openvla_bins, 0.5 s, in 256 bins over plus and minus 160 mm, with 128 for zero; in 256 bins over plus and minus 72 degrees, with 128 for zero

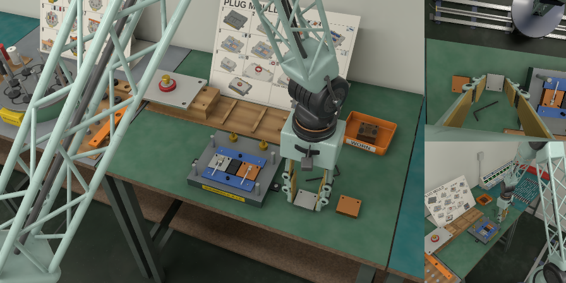R 232 135 1052, 9 69 71, -90 -25 36, 58. Base. Camera 1672, -9 -69 -72

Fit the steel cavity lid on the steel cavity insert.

129 128 128 128 128 128 56 128 128 128
